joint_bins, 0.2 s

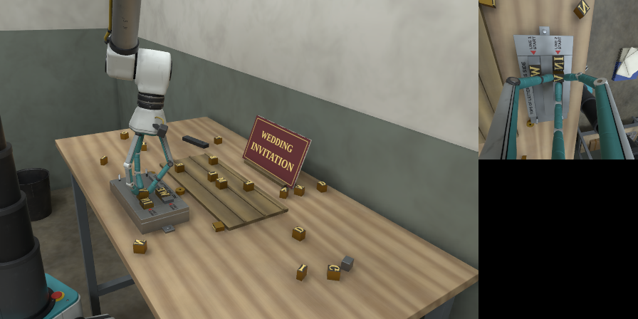R joints 11 112 -78 140 57 -37 -79, 122 -464 69, -15 6 -99, -56 81 14, 16, tips 0 -18 199, 16 10 200, -6 4 196. Torso joints 533. Base. Camera -489 -1112 529, 78 48 -40, 53 -85 3

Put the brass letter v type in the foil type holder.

128 127 128 127 127 128 129 2 128 128 128 128 128 128 128 128 128 128 128 128 128
